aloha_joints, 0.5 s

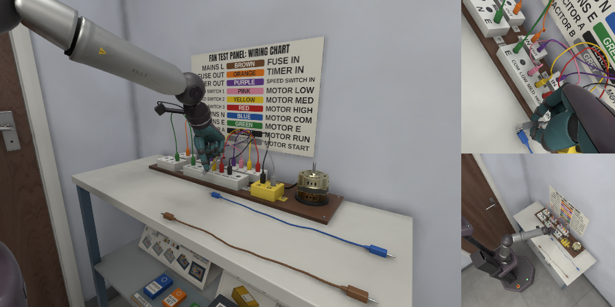R joints 24 22 12 89 13 43 -45, 586 -89 92, -8 -13 -99, 92 36 -13, 0, tips 12 37 124, 19 58 126, 7 45 63, -10 43 56, -22 41 51. Torso joints 536. Base. Camera 107 -543 302, 77 59 -25, 60 -80 0
[0.425, 0.387, 0.216, 1.548, 0.222, 0.753, -0.780, 0.00, 0.012, 0.037, 0.124, 0.019, 0.058, 0.126, 0.007, 0.045, 0.063, -0.010, 0.043, 0.056, -0.022, 0.041, 0.051, 0.536, 0.000, 0.000, 0.000]

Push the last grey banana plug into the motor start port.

[-0.288, 0.436, -0.431, 1.585, -0.757, 0.436, 0.294, 0.00, 0.018, 0.061, 0.115, 0.021, 0.034, 0.116, 0.007, 0.045, 0.063, -0.010, 0.043, 0.056, -0.021, 0.041, 0.052, 0.536, 0.000, 0.000, 0.000]
